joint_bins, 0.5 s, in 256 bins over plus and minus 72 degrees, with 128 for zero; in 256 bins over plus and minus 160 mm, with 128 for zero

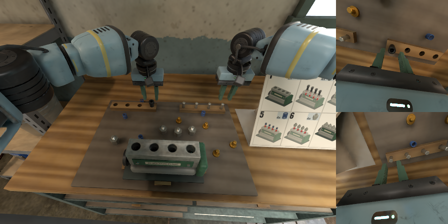R joints 126 27 -105 69 -79 83 -141, 625 -203 99, 0 0 -100, -1 100 0, 26. L joints 121 14 -99 62 97 -85 48, 624 100 86, 0 -1 -100, -1 100 -1, 38. Torso joints 400. Base. Head 3 48. Camera 195 4 473, 67 4 -74, 6 -100 0

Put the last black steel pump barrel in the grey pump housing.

128 128 128 128 128 128 128 60 125 128 128 128 126 130 128 88 128 128 128 128 128 128
